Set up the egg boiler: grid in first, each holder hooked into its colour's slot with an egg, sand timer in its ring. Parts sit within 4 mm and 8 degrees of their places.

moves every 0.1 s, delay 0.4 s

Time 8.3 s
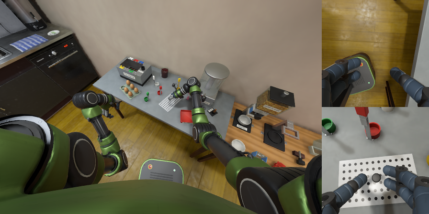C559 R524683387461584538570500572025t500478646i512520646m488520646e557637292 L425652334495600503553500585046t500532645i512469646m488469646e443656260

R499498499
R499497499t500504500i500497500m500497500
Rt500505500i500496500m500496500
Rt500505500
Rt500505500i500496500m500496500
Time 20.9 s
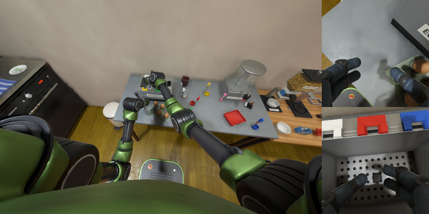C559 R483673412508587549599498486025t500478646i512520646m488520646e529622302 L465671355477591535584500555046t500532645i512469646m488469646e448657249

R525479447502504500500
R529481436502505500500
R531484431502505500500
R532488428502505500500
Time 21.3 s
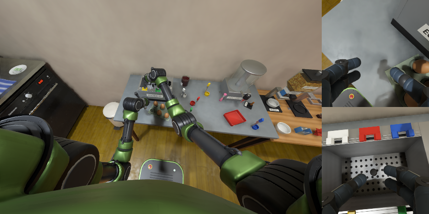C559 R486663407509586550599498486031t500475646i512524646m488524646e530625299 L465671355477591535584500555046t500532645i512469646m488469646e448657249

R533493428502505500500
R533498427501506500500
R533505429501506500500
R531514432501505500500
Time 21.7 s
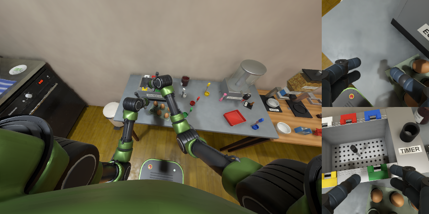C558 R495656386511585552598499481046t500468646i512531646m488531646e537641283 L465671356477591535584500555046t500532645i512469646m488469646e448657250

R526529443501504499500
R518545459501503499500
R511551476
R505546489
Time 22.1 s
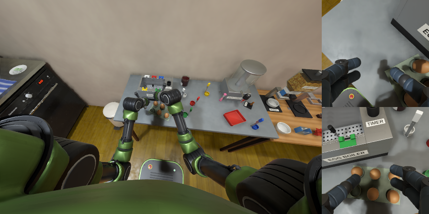C558 R507656361514584553597500474047t500467646i512531646m488531646e545652261 L465671356477591535584500555046t500532645i512469646m488469646e448657250

R502532496500501500500
R500516499
R500506499
hold
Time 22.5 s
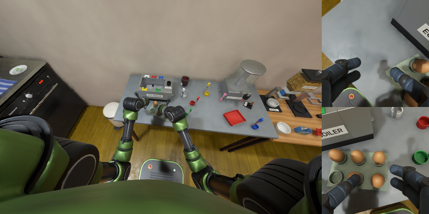C558 R513671347516583554596500471047t500467646i512531646m488531646e554656241 L465671356477591535584500555046t500532645i512469646m488469646e448657250

hold
hold
hold
hold
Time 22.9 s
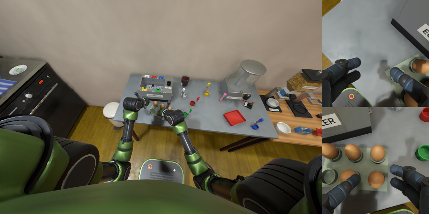C558 R513677347516583553596500470047t500467646i512531646m488531646e556657237 L465671356477591535584500555046t500532645i512469646m488469646e448657250

R499500500
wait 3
R500507499
R501515499
R501524499
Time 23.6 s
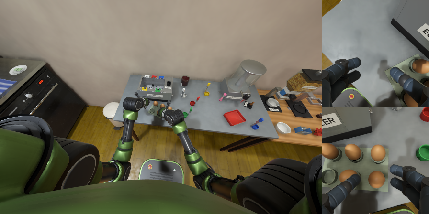C558 R513677347516583553596500471047t500467646i512531646m488531646e556657238 L465671356477591535584500555046t500532645i512469646m488469646e448657250

R501529500
R500528499
R500523499
R500514499
R500506499
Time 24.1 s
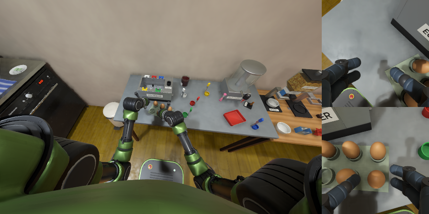C558 R513682347517583553596500470047t500467646i512531646m488531646e556657237 L465671356477591535584500555046t500532645i512469646m488469646e448657250

hold
hold
Rt500505500i500496500m500496500
Ri500495500
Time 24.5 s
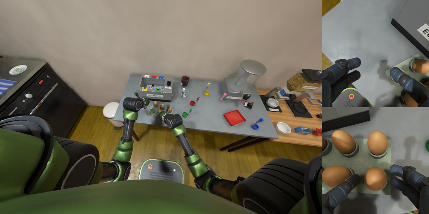C558 R513691347517583553596500470047t500467646i512531646m488531646e557657235 L465671356477591535584500555046t500532645i512469646m488469646e448657250

Rt500506500m500495500
R500499499t500506500i500495500m500495500
Rt500506500i500495500m500496500
Rt500506500m500496500
Rt500500499i500495500m500501500
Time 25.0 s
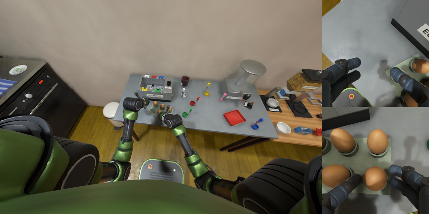C558 R513691347516583553596500471041t500471646i512529646m488529646e557657235 L465671356477591535584500555046t500532645i512469646m488469646e448657250

Rt500504499i500498500m500498500
Rt500508497i500496498m500494498
Rt500513496i500493498m500491498
R500498499m500490497
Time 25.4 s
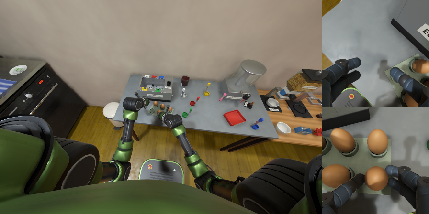C558 R513691347516583553596500471033t500475646i512524647m488526647e557657235 L465671356477591535584500555046t500532645i512469646m488469646e448657250

R500490499i500492498
R502482498t500510497 L501500499
R510479496501501500500 L509503498501504501500
R522481492500503500500 L519507498502509501500
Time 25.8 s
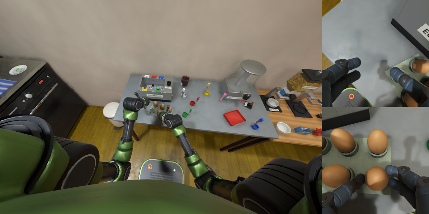C558 R513691347516583553596500471031t500477645i512524646m488526647e557657235 L465671356477591535584500555046t500532645i512469646m488469646e448657250

R538483486500507500500 L536513496505516502500
R553484481500509500500 L550519496507523503500
R565484477500511500500 L561523495508528503500
R571483476500512499500 L563525495509529502500
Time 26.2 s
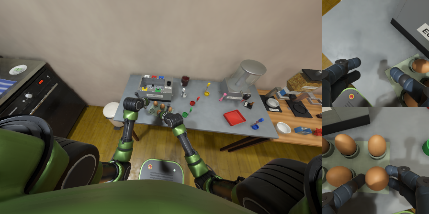C558 R514686347517583554595500470030t500477645i512524646m488526646e557657235 L466671356477591536584500554046t500532645i512469646m488469646e448657250

R573483476500513499500 L553526495508525501500
R574483477500514499500 L539526496506519500500
R574483478500514499500 L522526498503511499500
R575482479500514499500 L510525499
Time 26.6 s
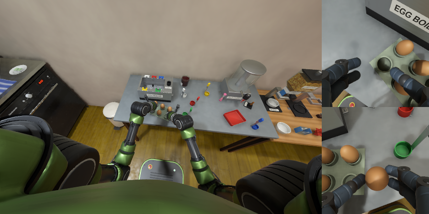C558 R531681341521583552592501461030t500477645i512524646m488526646e560656226 L482677355484587547595501531046t500532645i512469646m488469646e447657247

R576482481500514499500 L502518499
R577482483500514499500
R577482486500513499500
R577482488500513499500
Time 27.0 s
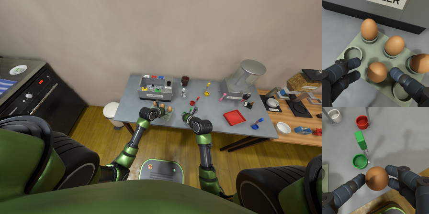C558 R557675333529583548585500447030t500477645i512524646m488526646e557655215 L497686354496583556600500507046t500532645i512469646m488469646e445657246

R578482490500513499500
R579482491500514499500
R579482493500514499500
R579482495500514499500
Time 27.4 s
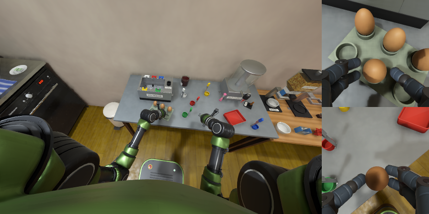C558 R584669327536583542575500434030t500477645i512524646m488526646e550655216 L498691354497583556600500506046t500532645i512469646m488469646e445657245

R579481497500514499500
R579481499500514499500
R579481501500513500500
R578482503500513500500
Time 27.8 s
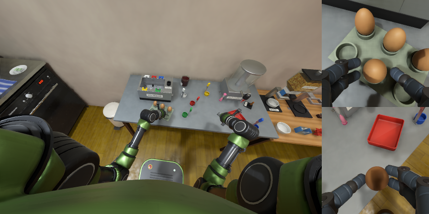C558 R612663323543583536564501423030t500477645i512524646m488526646e552656229 L498691354497583556600500506046t500532645i512469646m488469646e445657245

R578482505500513499500
R577483507500513499500
R577489508500513499500
R575500508500513499500
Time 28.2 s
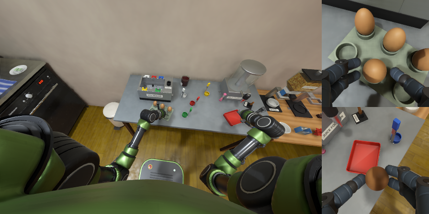C558 R640657322548583528550501413030t500477645i512524646m488526646e567656244 L498691354497583556600500506046t500532645i512469646m488469646e445657245

R566519507500511499500
R553536506500509499500
R536551504500506499500i500491497
R521557502500504499500
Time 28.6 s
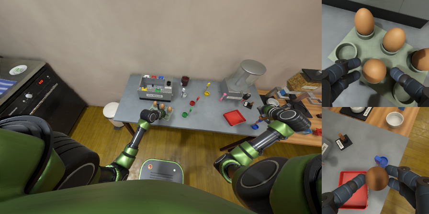C558 R668651324552583520536500407030t500477645i512524646m488526646e585650255 L498691354497583556600500506046t500532645i512469646m488469646e445657245

R508550501
R501538500
R498521500
R498509500
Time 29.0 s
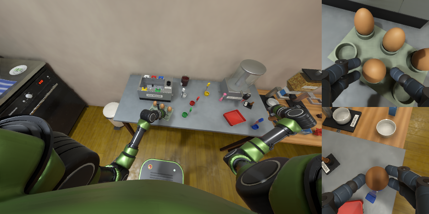C558 R689662326554583514525500403030t500477645i512524646m488526646e594645259 L498691354497583556600500506046t500532645i512469646m488469646e444657245

hold
hold
hold
Rt500509498
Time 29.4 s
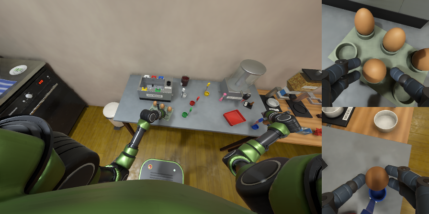C558 R692677327555583513523500403030t500477645i512523646m488526646e593646258 L498691354497583556600500506046t500532645i512469646m488469646e445657245

hold
R498498499
L498500500
R498498499
hold
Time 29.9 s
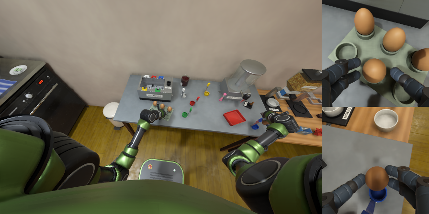C558 R692678327555583513523500403030t500477645i512523646m488526646e593646257 L498691354497583556600500506046t500532645i512469646m488469646e445657245

L499499499
hold
hold
Lt500495500i500505500m500505500
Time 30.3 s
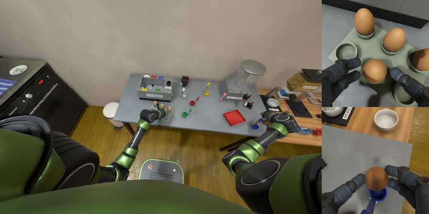C558 R691678327555583513523500403030t500476645i512523646m488525646e593647257 L497691354497583556600500506046t500532645i512469646m488469646e445657245

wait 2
Lt500495500i500504500m500504500
Lt500496500i500504500m500504500
Lt500496500i500504500m500504500
Lt500501500i500504500m500499500
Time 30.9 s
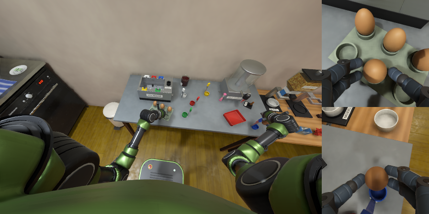C558 R691678327555583513523500403030t500476645i512523646m488525646e593647257 L497691354497583556600500506039t500528645i512473646m488473646e445657245

Lt500498500i500501500m500501500
Lt500494498i500503499m500504499
Lt500489497i500506498m500508498
R496502499 L499494499m500507498
R490507497 L499485499i500507498m500508498
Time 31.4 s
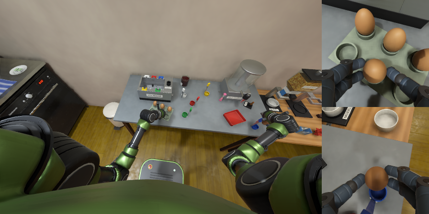C558 R691678327555583513523500403030t500476645i512523646m488525646e593647257 L497691354497583556600500506033t500526646i512476647m488475647e445657245

R484513496500501500500 L502474501
R480517496 L506465503
R482519496 L518463508t500490497i500508498m500508498
R489520497 L534466515m500509498
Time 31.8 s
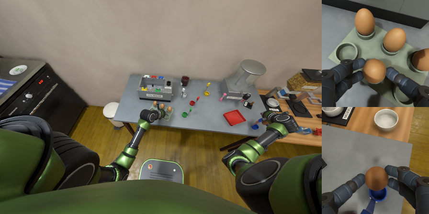C558 R691678327555583513523500403030t500476645i512523646m488525646e592647257 L497691354497583556600500506031t500524645i512476646m488475646e445657245

R496519498 L551471522
R499516499 L562474527
R500511500 L569477530
R499508499 L571481531500501500500
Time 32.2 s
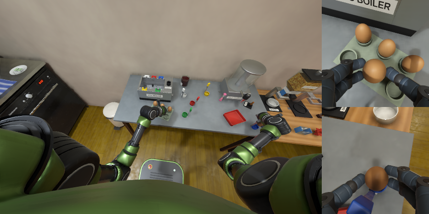C558 R685684326555583512522500402030t500476645i512523646m488525646e587649255 L500680356497583556600500506031t500524645i512476646m488475646e447657249

L572487531
R498501499 L572493531
L573499531
R499499499 L573505531
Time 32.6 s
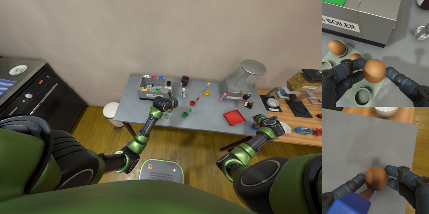C558 R684690325555583512522500402030t500476645i512523646m488525646e586650254 L521671364496583556600500506031t500524645i512476646m488475646e458655266

L568510529
L559514526
L543518519
L526521511
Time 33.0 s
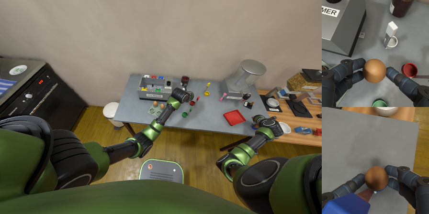C558 R684691325555583512522500402030t500476645i512523646m488525646e585650254 L547668376496583556600501506031t500524645i512476646m488475646e476646282

L511519505
L502512501
hold
hold
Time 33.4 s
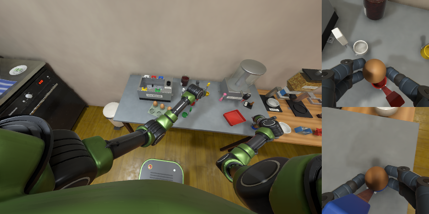C558 R684691325555583512522500402030t500476645i512523646m488525646e585650254 L569673385496583556600501505031t500524645i512476646m488475646e491633293

hold
hold
Rt500505499i500496499m500495499
Rt500501500i500499500m500499500
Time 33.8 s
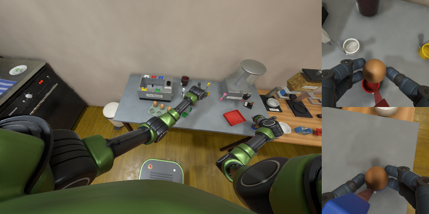C558 R684691325555583512522500402030t500476645i512523646m488525646e585650254 L572678387497583556600500505031t500524645i512476646m488475646e494630295

Rt500499500i500502500m500502500
Rt500497500i500503500m500503500
Rt500496500i500504500m500504500
Rt500492500i500506500m500506500
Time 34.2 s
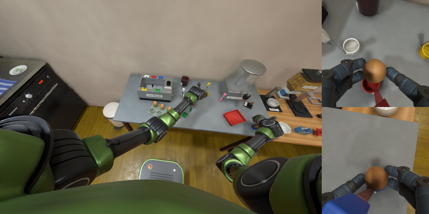C558 R684691325555583512522500402031t500476646i512523646m488525646e585650254 L572678387497583556600500505031t500524645i512476646m488475646e494630294

Rm500504500
Rt500496499i500504500m500502500
hold
hold
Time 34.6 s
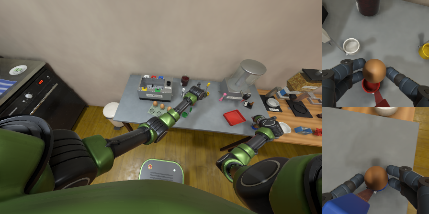C558 R684692325555583512522500402038t500472646i512526646m488529646e585650254 L572678387497583556600500505031t500524645i512476646m488475646e494630294

R499493499 L499502496
R499483499 L499507491
R499467499 L498513485
R499451499 L497517481
R499442499 L498518483
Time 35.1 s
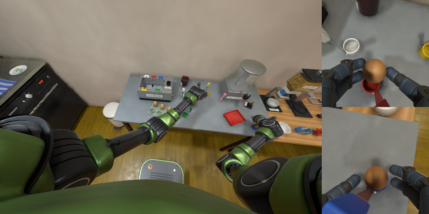C558 R684692325555583512522500402047t500467645i512531646m488532646e585650254 L572678387497583556600500505031t500524645i512476646m488475646e494630294

R499441499500499500500 L498520490501500500500
R498453499501493499500t500508500i500492500m500492500 L499518496
R496472499501484497500t500511500i500489500m500488500 L498516499
R494489498502475495500t500508500i500493500m500493500 L499511499
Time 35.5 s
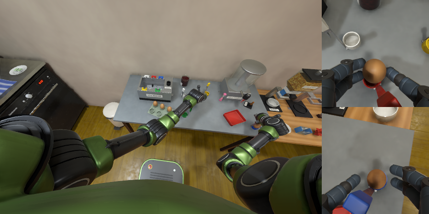C558 R684682325555583512522500403047t500467645i512531646m488532646e586650254 L572682383497583556600500505031t500524645i512476646m488475646e492633292

R492497498503468493500t500503500i500498500 L499507499
R491500498505464493500t500502500i500498500m500498500 L499504499
R491501498506462493500i500499500
R492501498507462494500t500505499i500495499m500495499
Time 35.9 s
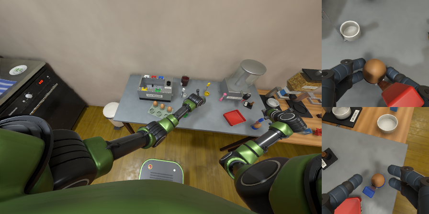C558 R684665325555582517530500405036t500473645i512526646m488526646e589648255 L572689381497583556600500505031t500524645i512476646m488475646e492634290

R493502499507463495500t500500501i500500501m500499500
R494504499506467496500t500504499i500497499m500497499
R495508499505474497500t500500501i500500501m500500501
R496514499504483498500t500503499i500497499m500498500
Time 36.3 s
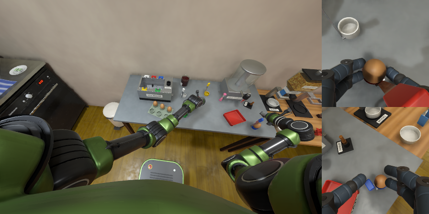C558 R681665325549576543566500425027t500477645i512522646m488522646e591648252 L572691381497582556600500505031t500524645i512476646m488475646e492634290

R497520500502491499500t500499501i500501501m500501501
R498519499i500500501
R499511499i500501501
hold
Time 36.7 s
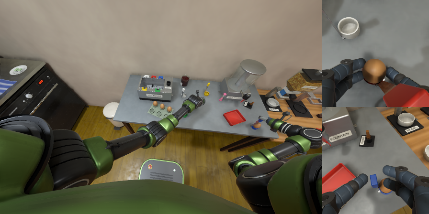C558 R678667326530569565591500458022t500480645i512520646m488519646e598645251 L572691381497582556600500505031t500524645i512476646m488475646e492634291

hold
hold
R499499500 Lt500489497i500510497m500510497
R499500501500501500500t500505500i500495500m500495500 Lt500491498i500508498m500508498
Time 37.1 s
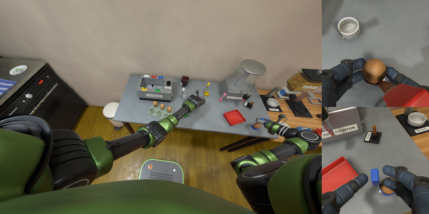C558 R678673326525568569594500465023t500479646i512520647m488520647e600644251 L572691381497583556600500505031t500524645i512476646m488475646e492634290

Ri500494500 Lt500497499i500503499m500503499
Rt500506500i500494500m500494500 Lt500501500i500499500m500499500
Rt500506500i500494500m500494500 Lt500502500i500497500m500497500
Rt500505500i500494500m500494500 Lt500503500i500496500m500496500
Rt500506500i500494500m500494500 Lt500504500i500495500m500495500
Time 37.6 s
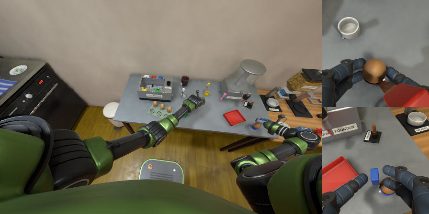C558 R678673326526568569594500465022t500480646i512520647m488520647e600644251 L572691381497583556600500505030t500524645i512477646m488476646e492634290

Rt500503499i500497499m500497499 Lt500506500i500495500m500495500
Rt500509496i500494497m500494497 Li500496500m500497500
Rt500514493i500490495m500490495
Rt500515493i500488495m500489495
